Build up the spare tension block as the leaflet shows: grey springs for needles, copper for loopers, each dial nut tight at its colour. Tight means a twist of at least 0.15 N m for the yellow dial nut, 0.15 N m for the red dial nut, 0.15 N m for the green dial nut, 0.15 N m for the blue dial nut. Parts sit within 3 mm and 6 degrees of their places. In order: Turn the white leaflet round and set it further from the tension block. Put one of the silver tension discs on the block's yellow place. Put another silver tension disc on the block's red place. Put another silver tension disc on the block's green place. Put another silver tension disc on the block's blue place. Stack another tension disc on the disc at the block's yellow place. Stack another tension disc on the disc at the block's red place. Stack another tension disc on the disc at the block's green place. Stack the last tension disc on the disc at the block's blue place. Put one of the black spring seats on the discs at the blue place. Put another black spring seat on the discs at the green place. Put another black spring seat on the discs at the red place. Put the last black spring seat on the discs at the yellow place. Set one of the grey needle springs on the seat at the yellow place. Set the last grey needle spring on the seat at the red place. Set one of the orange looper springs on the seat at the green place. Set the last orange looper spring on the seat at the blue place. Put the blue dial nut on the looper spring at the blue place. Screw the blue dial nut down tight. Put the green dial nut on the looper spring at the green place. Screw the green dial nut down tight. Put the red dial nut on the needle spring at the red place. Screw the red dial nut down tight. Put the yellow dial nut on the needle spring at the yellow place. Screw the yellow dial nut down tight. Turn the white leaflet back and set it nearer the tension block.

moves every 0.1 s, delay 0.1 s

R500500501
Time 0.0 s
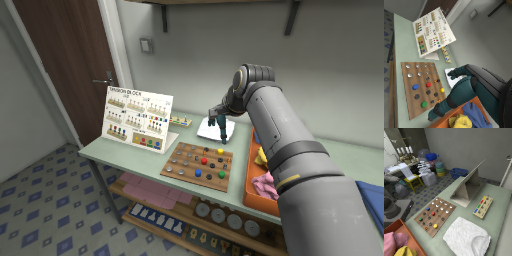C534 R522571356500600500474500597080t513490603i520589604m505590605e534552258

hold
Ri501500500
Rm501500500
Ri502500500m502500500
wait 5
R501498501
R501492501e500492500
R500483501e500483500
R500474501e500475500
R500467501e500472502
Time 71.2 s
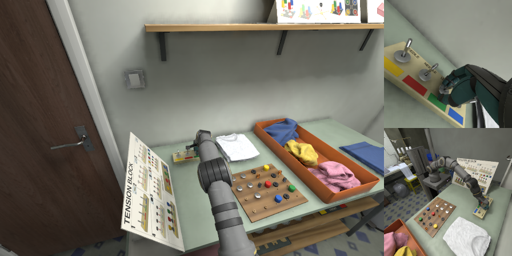C534 R510660429500600500487500599021t512522604i520556605m505556605e518590329

Rt500499500i500501500m500501500
R500497500500498500500t500498500i500502500m500502500
R500488500t500498500i500503500m500502500
R500475500t500497500i500503500m500503500
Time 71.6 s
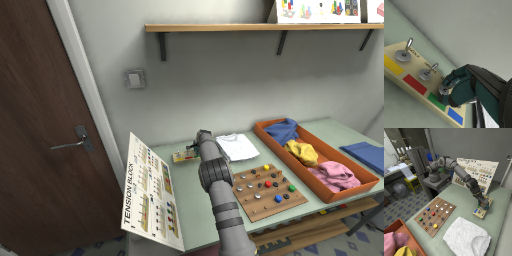C534 R510659429500600500485500599025t512520604i520557605m505558605e519590329

R501462500500501500500t500496500i500505500m500505500
R503454497500503500500
R514454487500505500500t501497500i500503500
R526459474500506500500
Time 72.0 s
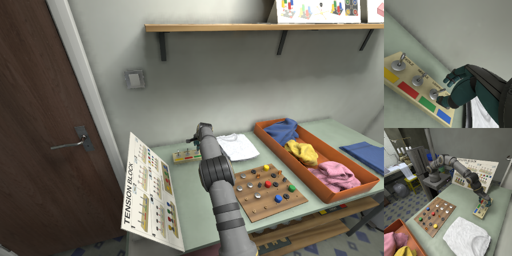C534 R510650429500600500485500599033t512517604i520562605m505562605e519586327

R538471463500506500500
R545482456499506500500
R548492453499507500500
R550496452499507500500
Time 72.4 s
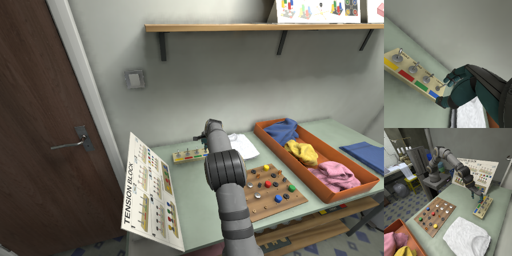C534 R522638418500600501493499600035t513515604i520563605m505563605e521572318

R550499451499507500500
R550500451499506500500
R549502452499506500500
R548504453499506500500
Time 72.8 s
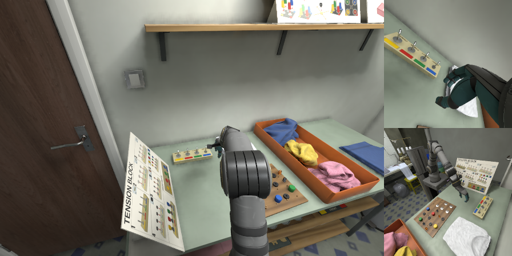C534 R538637402500600501500499600035t513515604i520563605m505563605e527561306

R543512458499506500500
R536522465499506500500
R526530475499505499500
R516533485499504499500
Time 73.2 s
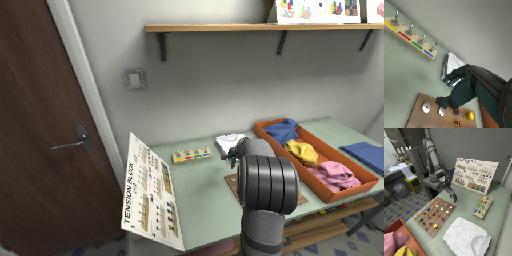C534 R550641389499600500506500600035t513515604i520563605m505563605e532556297

R509530492
R504524497
R502515499
hold
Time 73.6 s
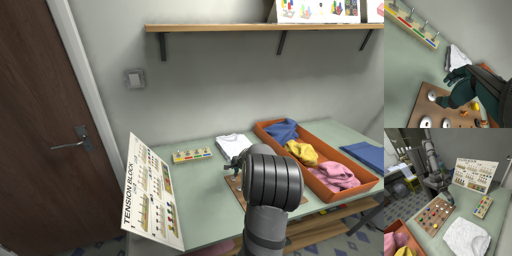C534 R554651385500600500510500600035t513515604i520563605m505563605e535557299

hold
R500501500
hold
R500500500
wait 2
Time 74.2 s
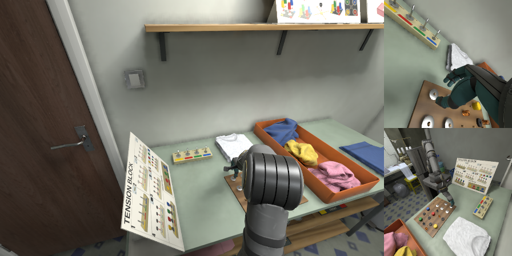C534 R554652385500600500510500600035t513515604i520563605m505563605e536558300

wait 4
R500500501
hold
hold
R500510501
R500519501
R500525501
R500525501
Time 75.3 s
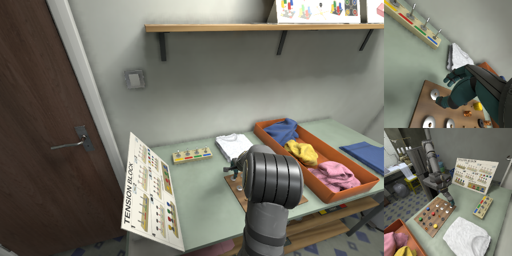C534 R554655385500600500510500600035t513515604i520563605m505563605e537558301

R501521500
R501517500
R500510500
hold
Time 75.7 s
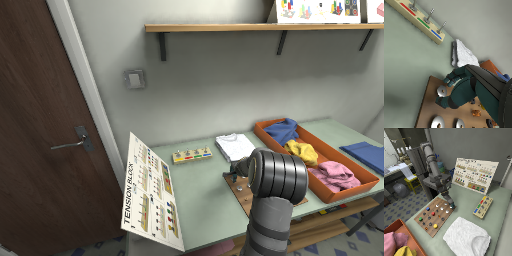C534 R554662385500600500510500600035t513515604i520563605m505563605e542561304

hold
hold
Rt500503500i500497500m500497500
Rt500505500i500495500m500495500
Rt500505500i500495500m500495500
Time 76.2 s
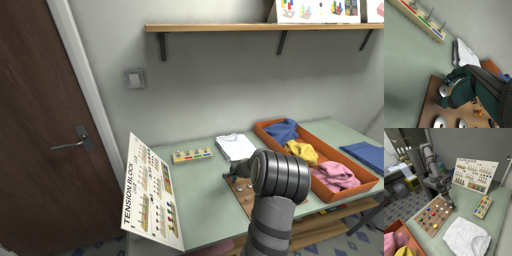C534 R554664385500600500510500600034t513516604i520563605m505563605e543561305

Rt500504500i500495500m500495500
Rt500504500i500496500m500496500
hold
Rm500499499
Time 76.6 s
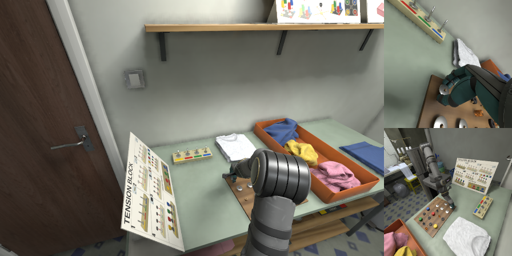C534 R554664385500600500510500600024t513520604i520557605m505557605e543561305

Rt500506498i499497499m500497498
Rt500510497i499496498m500495498
R500495500
R500488500t500510498i499495499m500495499e488495496
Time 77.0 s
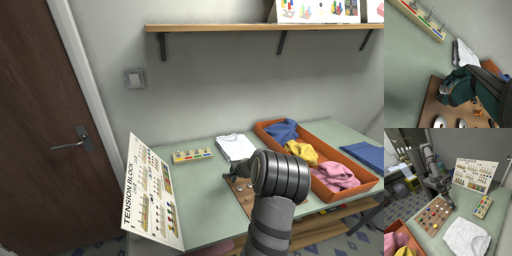C534 R554664385500600500510500600022t513522604i520555605m505556605e543561305

R500478501e481492492
R499469502500499500500m500494498e477490488
R497461505500498500500t501509498e477490486
R494455510500497500500e478491486
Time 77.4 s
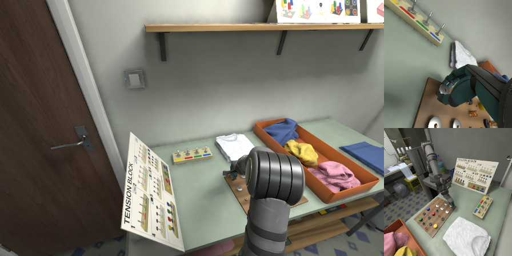C534 R554658386500600500510500600021t513522604i520555605m505556605e538559303

R487454520500497500500
R479457531500497500500
R472467542500496500500
R467478550500496500500
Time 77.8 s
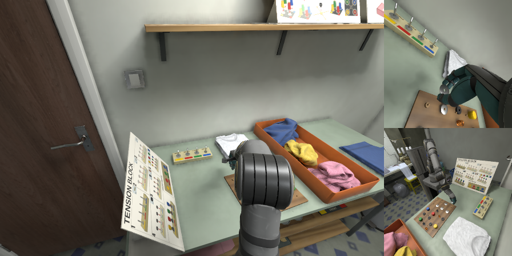C534 R552645390500600500507500600021t513522604i520555605m505556605e531558300

R464489554500496500500
R462495556500496500500
R462499555501496500500
R462500555501496500500
